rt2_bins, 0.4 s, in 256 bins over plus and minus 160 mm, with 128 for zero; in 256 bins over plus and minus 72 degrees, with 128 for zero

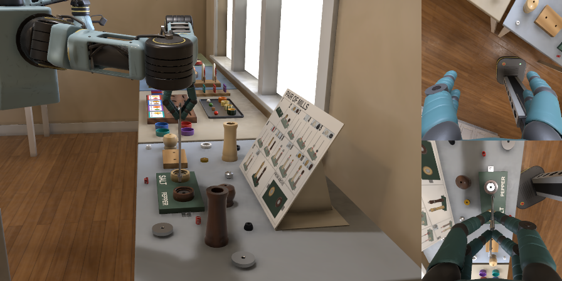R 389 -238 242, 1 1 -100, -87 50 0, 0, tips 18 -7 131, 19 10 131, -19 6 131, -19 -5 131. L 355 299 341, 0 0 -100, 0 -100 0, 112, tips 19 66 131, 19 -66 131, -19 -66 131, -19 66 131. Base. Camera -269 -1203 542, 59 75 -31, 79 -62 1

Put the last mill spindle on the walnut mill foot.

0 126 121 125 128 128 128 254 128 128 128 128 128 128 128 128 128 128 128 128 128 128 128 128 128 128 0 128 128 128 128 128 128 128 128 128 128 128 128 128 128 128
